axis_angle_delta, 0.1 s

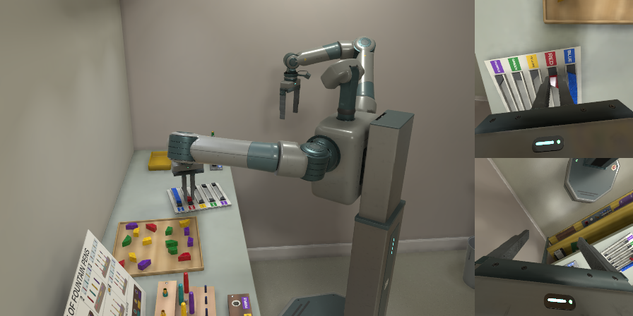R 469 -359 304, 0 0 -100, 0 100 0, 128. L 637 225 36, 0 0 -100, 61 79 0, 19. Base. Camera -452 1459 886, 52 -77 -38, -83 -56 0

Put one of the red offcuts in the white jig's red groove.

right position: 0.0 0.0 0.0; rotation: -0.35 -0.93 -0.08 0.1
left position: -0.1 0.1 0.0; gripper: 3.6
base: 0.0 0.0 0.0
